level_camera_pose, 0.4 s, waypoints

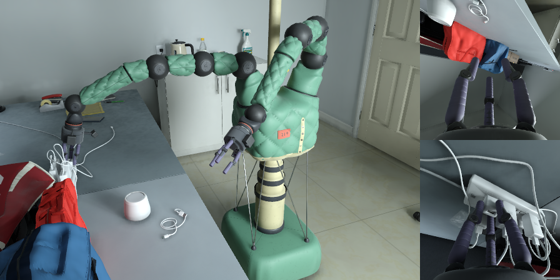R -595 640 1237, -25 97 -7, 94 23 -25, 26. L 12 545 994, -57 45 -69, 74 65 -19, 48. Camera 715, -1 42 91, 100 3 0
R351660559475597493594523475026 L503636498443545431574565481048

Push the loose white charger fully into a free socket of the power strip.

R351660559475596494594523474041
